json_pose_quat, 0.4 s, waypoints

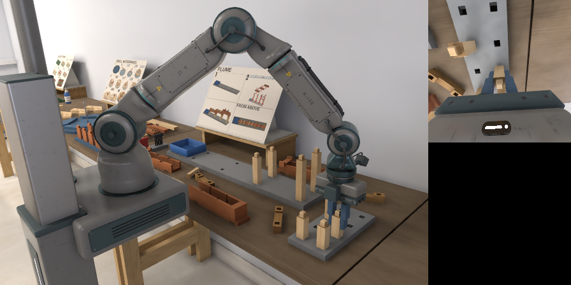R 403 -437 57, 0 0 -100, 0 -100 0, 21. Base. Camera -329 -837 548, 61 73 -32, 75 -66 -5
{"arm": {"position": [0.403, -0.437, 0.057], "rotation": [0.000, 1.000, -0.002, 0.002], "gripper": 0.021}, "base": [0.000, 0.000, 0.000]}

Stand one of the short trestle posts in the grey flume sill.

{"arm": {"position": [0.403, -0.435, 0.093], "rotation": [0.000, 1.000, 0.001, 0.001], "gripper": 0.010}}
